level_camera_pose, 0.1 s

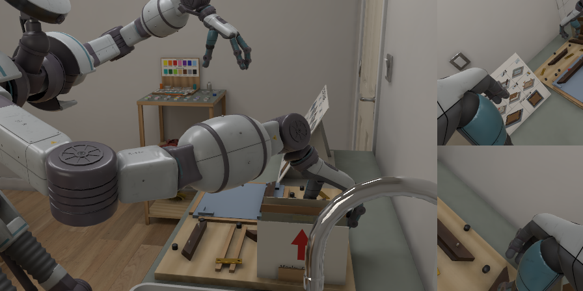R 254 497 1027, 0 100 1, 100 0 5, 45, tips 21 25 153, 30 90 154, 6 90 155. L 17 204 1655, 0 100 0, -90 0 43, 119, tips 21 14 152, 30 -130 154, 6 -130 154. Base. Camera 574, 0 29 96, 100 2 0
R563624507500600501600500505045t500500500i500500500m500500500 L504551664500600500410500543119t500500500i500500500m500500500 B500500500

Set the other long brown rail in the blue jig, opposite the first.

R563625507500600501600500505045
